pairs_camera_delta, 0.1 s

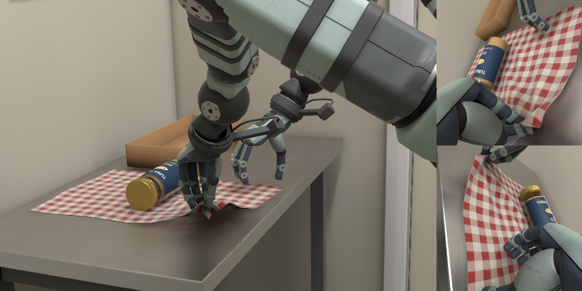R 78 54 1167, 3 97 23, -97 8 -22, 50, tips 12 8 104, 18 71 105, 4 71 106, -11 71 102. L -19 85 1009, 4 97 25, 47 20 -86, 0, tips 10 -29 105, 15 -39 104, 5 -39 106, -10 -38 102. Base. Camera 372, -4 -97 -24

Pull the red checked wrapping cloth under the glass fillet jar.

R: position x=+3 y=+2 z=-1 rotation rx=-0.5 ry=-0.1 rz=+0.3 grip=-1 thumb thumb_x=+0 thumb_y=+0 thumb_z=+0 index index_x=+1 index_y=+1 index_z=+0 middle middle_x=+0 middle_y=+0 middle_z=+0 ring ring_x=+0 ring_y=+0 ring_z=+0 | L: thumb thumb_x=+4 thumb_y=-19 thumb_z=-7 index index_x=+1 index_y=+9 index_z=-4 middle middle_x=+0 middle_y=+5 middle_z=-3 ring ring_x=+0 ring_y=+0 ring_z=+0 | base forward=+0 left=+0 turn_left=+0.0
